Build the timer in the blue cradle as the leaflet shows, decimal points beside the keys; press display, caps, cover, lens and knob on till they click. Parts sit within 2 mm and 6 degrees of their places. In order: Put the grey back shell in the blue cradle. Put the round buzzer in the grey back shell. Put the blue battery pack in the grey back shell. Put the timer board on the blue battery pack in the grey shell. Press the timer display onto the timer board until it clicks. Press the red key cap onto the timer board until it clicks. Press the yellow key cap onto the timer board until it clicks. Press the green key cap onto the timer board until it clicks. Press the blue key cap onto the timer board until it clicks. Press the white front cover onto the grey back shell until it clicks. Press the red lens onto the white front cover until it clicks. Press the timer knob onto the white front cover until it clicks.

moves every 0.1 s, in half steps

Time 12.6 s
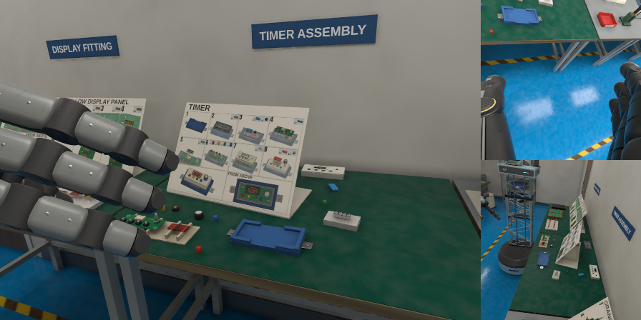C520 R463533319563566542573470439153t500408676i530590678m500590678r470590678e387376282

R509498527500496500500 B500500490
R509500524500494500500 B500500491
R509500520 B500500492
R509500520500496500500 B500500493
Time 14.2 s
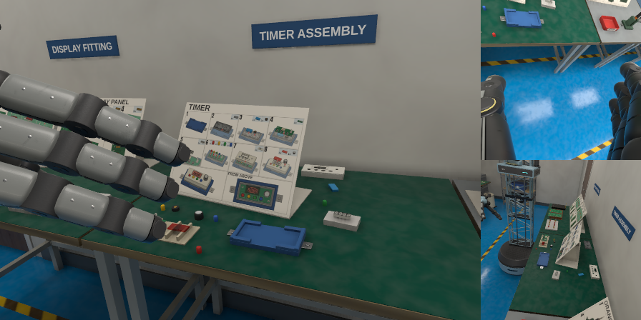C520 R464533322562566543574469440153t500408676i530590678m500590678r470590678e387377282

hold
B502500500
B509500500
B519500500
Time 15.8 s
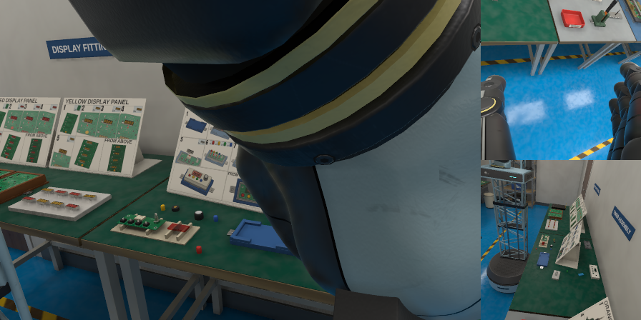C520 R534533292562566543574470440153t500408676i530590678m500590678r470590678e454377253

B553500499
B545500499
B536500500
B527500500
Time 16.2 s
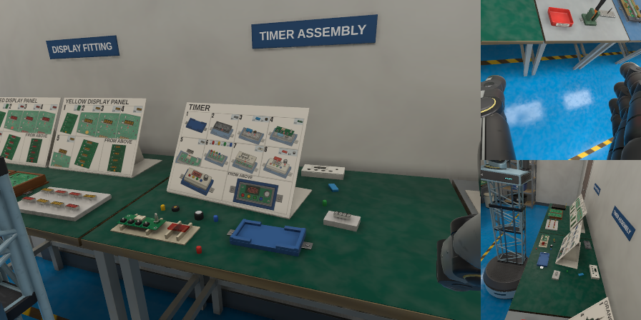C520 R551533285562566543574470440153t500408676i530590678m500590678r470590678e472377245

B518500500
hold
B502500505
B502500513
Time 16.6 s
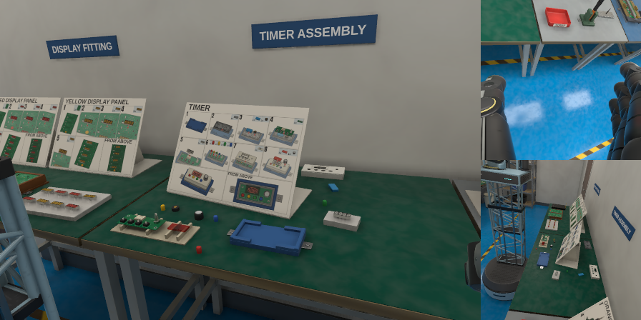C520 R554533285561566544575469441153t500408676i530590678m500590678r470590678e477377244

B505500523
B507500532
R502500504 B509500541
B511500549
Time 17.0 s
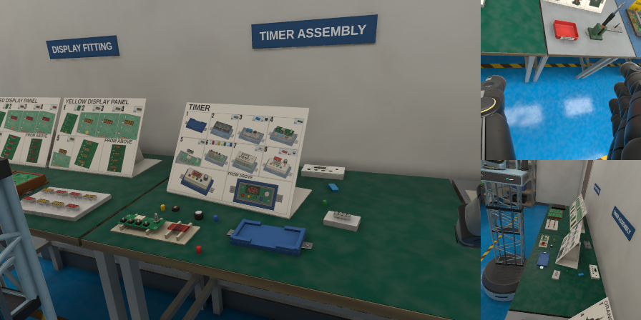C520 R562533301557566550580470449153t500408676i530590678m500590678r470590678e488377251

R501500503 B513501556
B515501563
B516501568
B517501571
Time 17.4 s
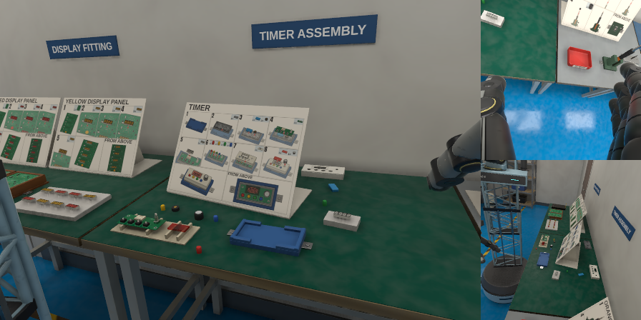C520 R573533332546566560589470465153t500408676i530590678m500590678r470590678e509377268

R499498502 B518501575
B518501577
R501500503 B518501578
B519501577
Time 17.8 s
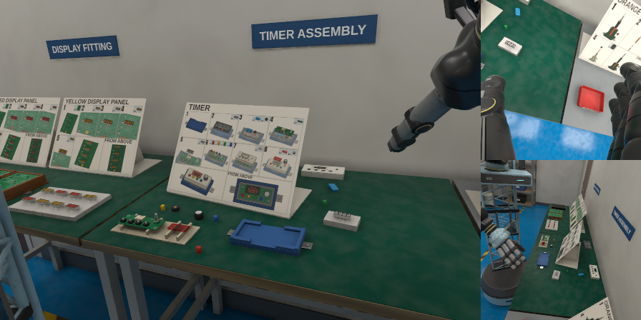C520 R577533371531566569594470486153t500408676i530590678m500590678r470590678e530377293

B518501576
B517501573
B516501569
B515501563
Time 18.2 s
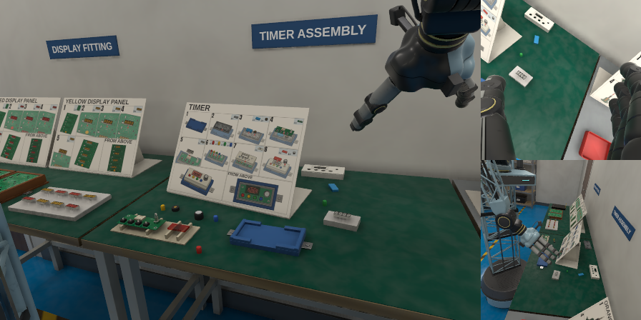C520 R573533407516566574595470507153t500408676i530590678m500590678r470590678e543377322

B514501557
R499500497 B512501550
B510501542
R499500497 B508500533
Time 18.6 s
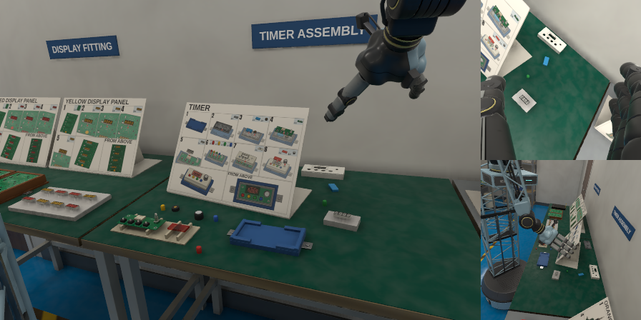C520 R566533431506566575593470520153t500408676i530590678m500590678r470590678e549377344

B506500524
R502500497 B504500515
R502498497
hold
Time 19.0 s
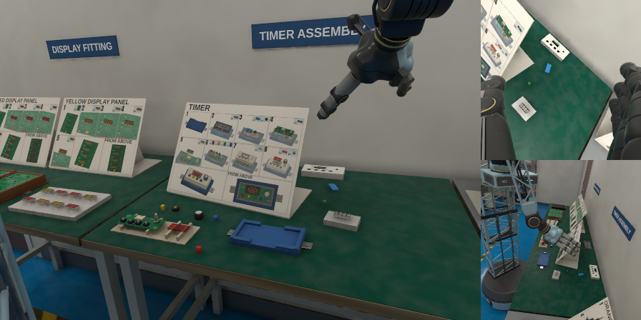C520 R565533436503566575592470523153t500408676i530590678m500590678r470590678e551377351

hold
hold
hold
hold
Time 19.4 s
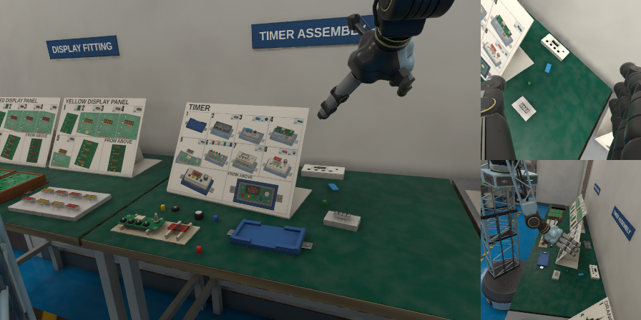C520 R565533436503566575592470523153t500408676i530590678m500590678r470590678e551377350

Ri500507497r500507497
Ri500517491r500517491
Ri500523487r500523487
Ri500522486r500522486
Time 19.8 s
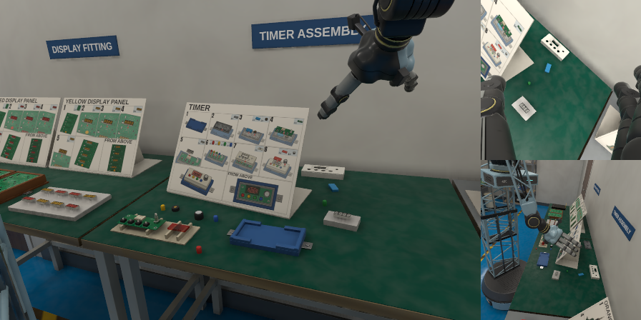C520 R565533436503566575592470523153t500407676i530609668m500590678r470609668e551377350

Ri500516489r500516489
Ri500511492r500511492
Ri500507494r500507494
hold
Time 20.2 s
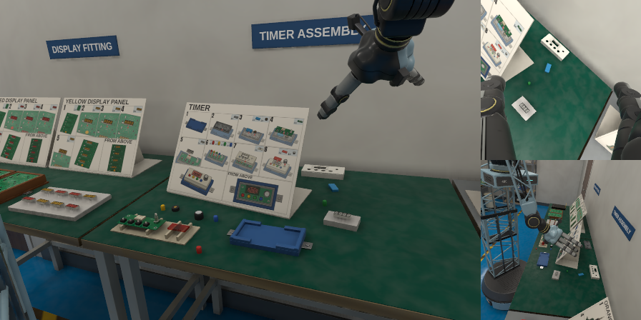C520 R565533436503566575592469523153t500407676i530623658m500590678r470623658e551377350

R497498505497496501500t500502500m500498500
R487494525493484500500m500498501
R478490547486470500500t500511504i500497503m500482505r500497503
R470488559481462500500t500501500i500501500m500499500r500501500
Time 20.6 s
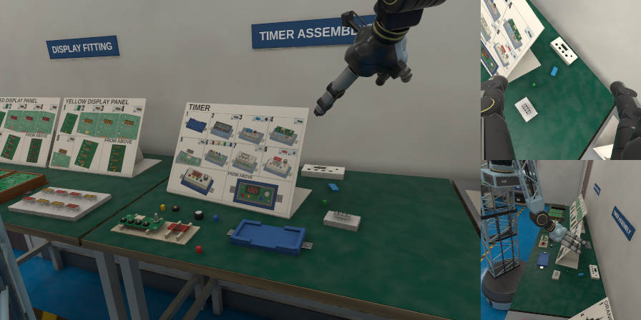C520 R561532442492571570588472539145t500413678i530623658m500581681r470623658e549374357

R469488561479460499500t500505502i500500501m500494502r500500501e471468597
R468486563479460496500t500517504i500495504m500475504r500495504e467470595
R466486563478456494500t500499499i500499500m500502499r500499500e463474602
R461488570477454491500t500508502i500499500m500488502r500499500e458478610
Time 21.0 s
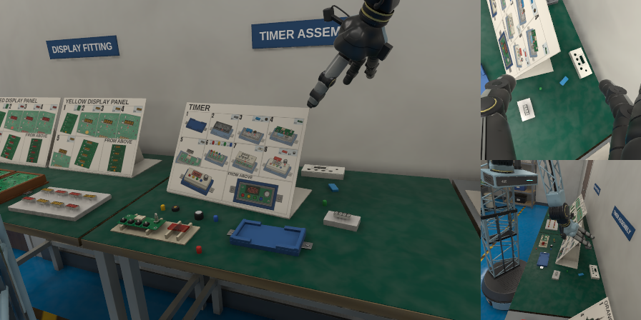C520 R553529455475581553570477568131t500419679i530618663m500573683r470618663e543368377

R457490577479452489500t500490496i500507494m500518494r500507494e452484612
R451490583478448486500e447490613
R448490583479446485500i500508493r500508493e445494607
R446492584480444483500i500503497r500503497e446500598
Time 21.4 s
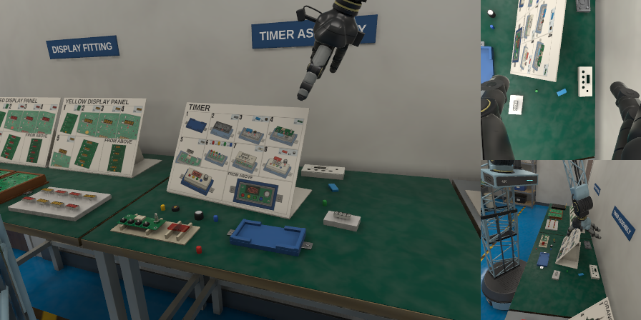C520 R543527472468590529537483592150t500412676i530625657m500585678r470625657e532366400

R445496586484444481500e449506591
R442498586487444480500e451510583
R440498585490446478500e444508583
R439502584493446477500e431508589
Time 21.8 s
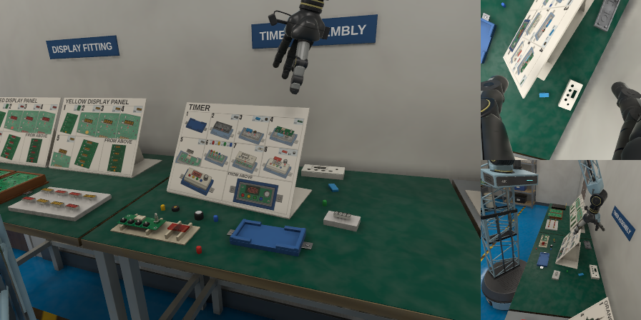C520 R531527490474596509494489599152t500411676i530625657m500586678r470625657e522368418

R434506584493446477500e420508592
R431510589496446476500e415512591
R428514590499446478500e415516584
R427518584503446480500
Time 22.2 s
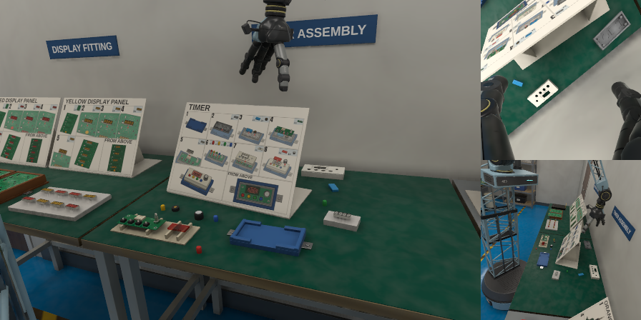C520 R517530508488599499454495589152t500411676i530625657m500586678r470625657e505371436

R426524581503450483500
R423530582504454486500
R423536579506458490500
R425542576507462493500
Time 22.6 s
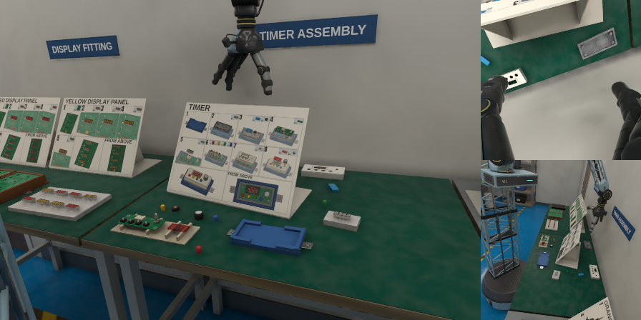C520 R501537526497600500427498568152t500411676i530625657m500586678r470625657e492379450

R428548571506466494500
R429554569506466494500
R431562566505468496500
R434568561505470496500
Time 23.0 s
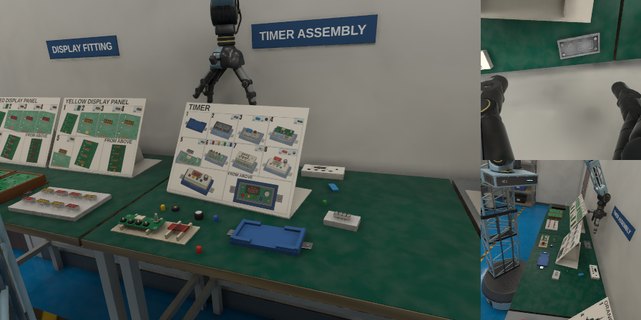C520 R486549541500600502412499548152t500411676i530625657m500586678r470625657e482392460

R443574550505474496500
R454578540506478499500
R463582529506484499500
R473586521503486499500
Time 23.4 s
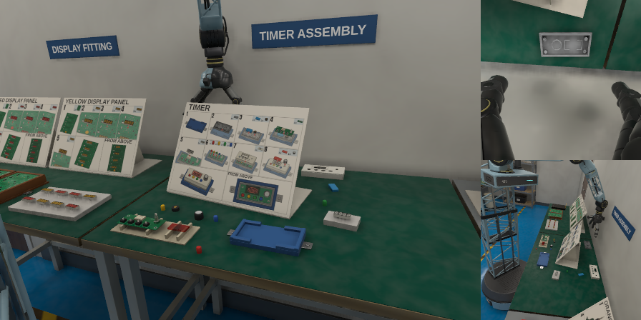C520 R476566549501600504406500534152t500411676i530625657m500586678r470625657e476410466

R478588512503490499500
R483592504502494501500
R490592496
R498590492500500500500
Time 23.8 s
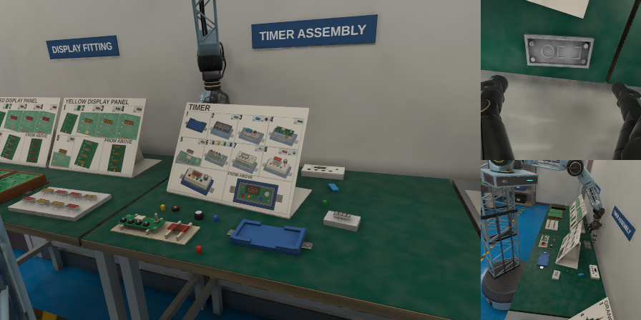C520 R473585550501600503405500530152t500411676i530625657m500586678r470625657e473429469

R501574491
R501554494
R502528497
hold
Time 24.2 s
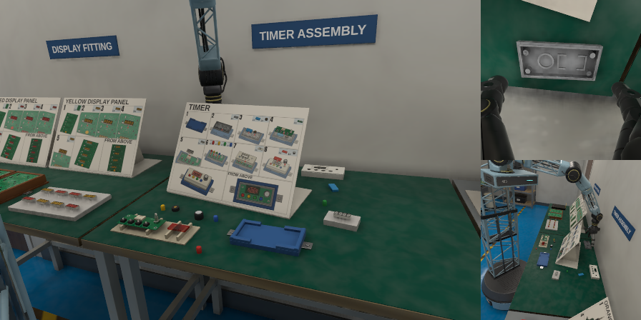C520 R473595549501600503405500530152t500411676i530625657m500586678r470625657e472440469

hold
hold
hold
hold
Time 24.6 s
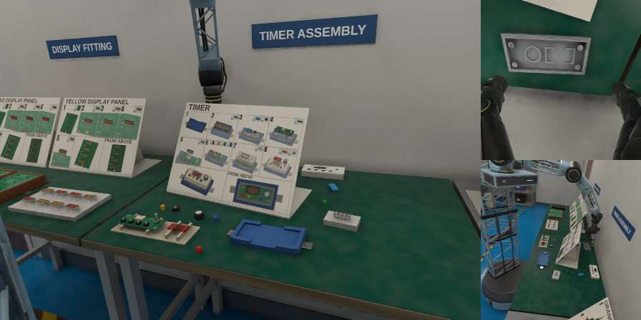C520 R473595549501600504405500530152t500411676i530625657m500586678r470625657e472440469

hold
hold
hold
R512504481496500502500
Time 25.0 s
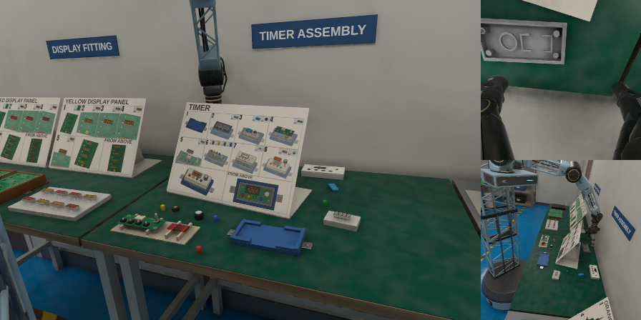C520 R473595549501600503405500530152t500411676i530625657m500586678r470625657e472440469

R525510464493500503500
R536514454492500502500
R535514451491500504500
R531516453491500504500
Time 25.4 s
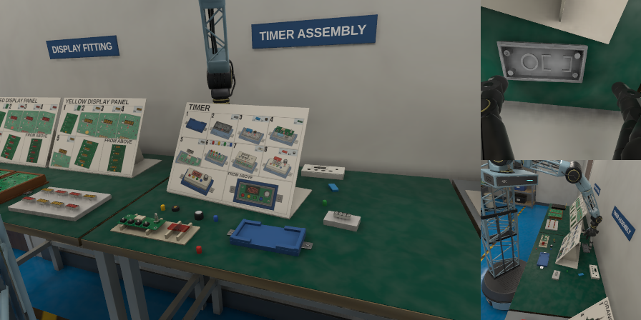C520 R480598539499600497405500530152t500411676i530625657m500586678r470625657e478440467

R531518458492500502500
R522522469494500501500
R512524481
R505526491497502501500
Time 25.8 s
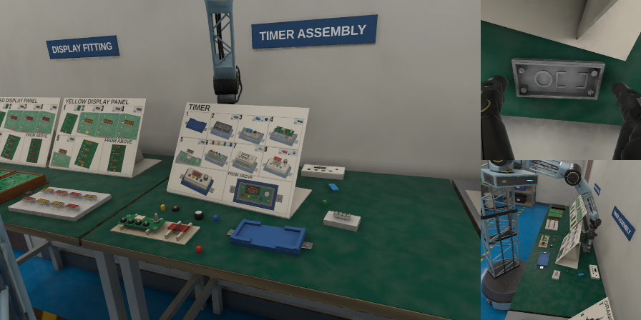C520 R484603533498600494405500530152t500411676i530625657m500586678r470625657e482443465

R504524498
R502516501
hold
R500498500
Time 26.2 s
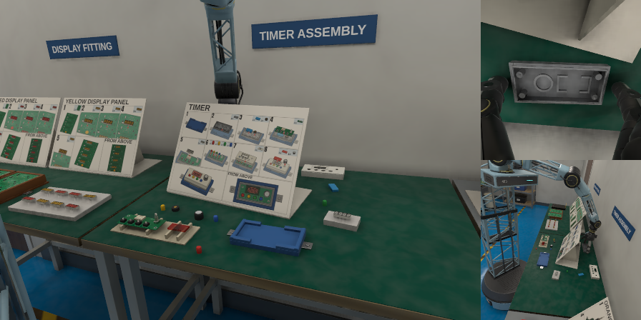C520 R484606533498600493405500531152t500411676i530625657m500586678r470625657e482447464

Rt500503500m500498500
Rt500506500m500494500
R499498502t500509500m500491500
Rt500510500m500490500
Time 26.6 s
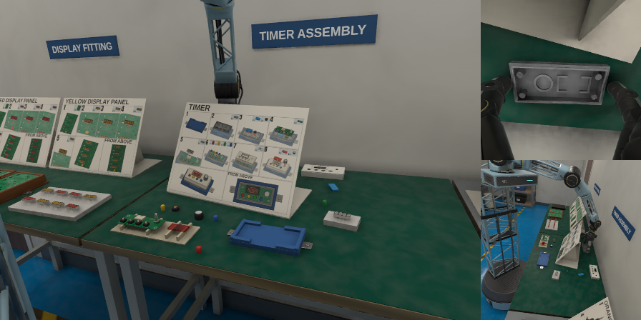C520 R484606533498600493405500531137t500418676i530625657m500578678r470625657e482447464

Rt500506500m500495500
Rt500497500m500498501
Rt500499501i500497503m500492502r500497503
Rt500503502i500493506m500488503r500493506
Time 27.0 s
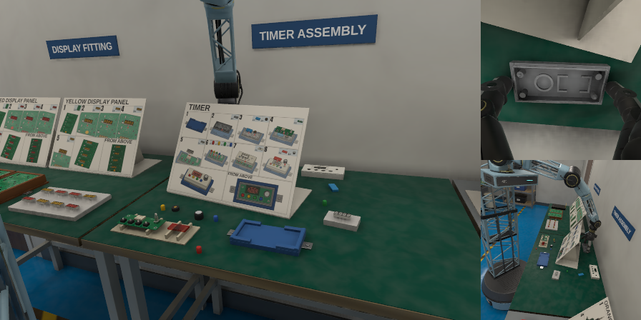C520 R484606533498600493405500531135t500417676i530624658m500575678r470624658e481447464

Ri500493506m500491502r500493506
Rt500507501i500492506m500490501r500492506
R501502498t500507501i500492506r500492506
Ri500492506r500492506
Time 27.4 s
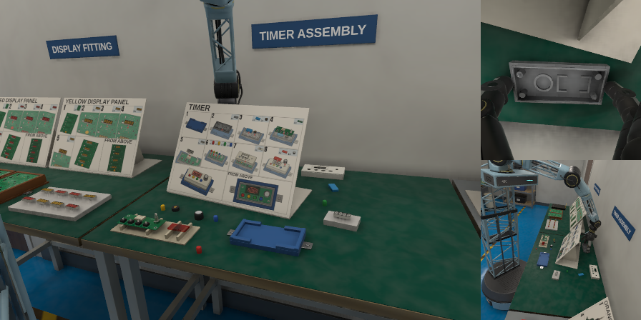C520 R484606533498600493405500531133t500419676i530613666m500575678r470613666e481447464

R501500498i500492505r500492505
R503496499i500492505r500492505
R510478499i500492505r500492505
R522458499i500492505r500492505
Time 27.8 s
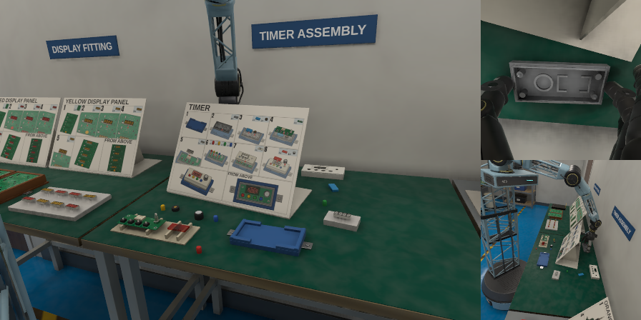C520 R485603533498600494405500531133t500419676i530604672m500575678r470604672e482445464

R551444489
R575440478
R582430473500502500500
R571420476
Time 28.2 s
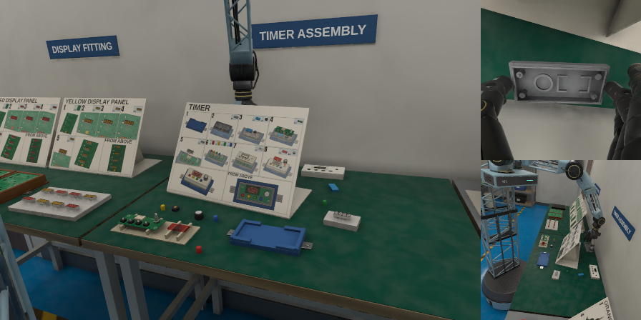C520 R500589529498600494405500531133t500418676i530599675m500575678r470599675e492432461

R551404482500502500500
R531394488
R519388493497502501500
R512386491
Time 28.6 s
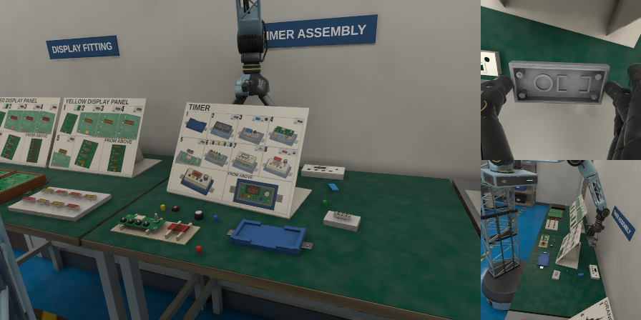C520 R507567527498600494405500532134t500418676i530599675m500575678r470599675e498411457

R512386488497502501500
R511386483497502501500e501406475
R510392469e501404468
R510398454
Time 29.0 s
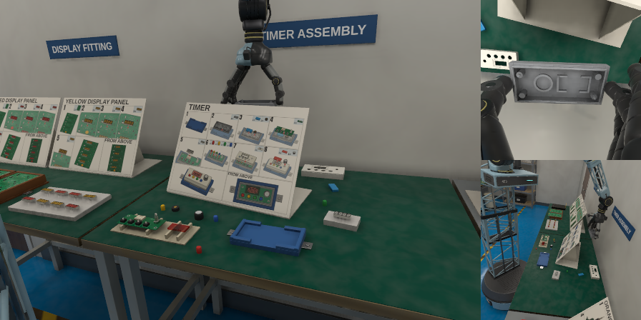C520 R509543521498600494406500533134t500418676i530599675m500575678r470599675e499390450

R509412433497502501500
R505428416
R502450402
R500466394
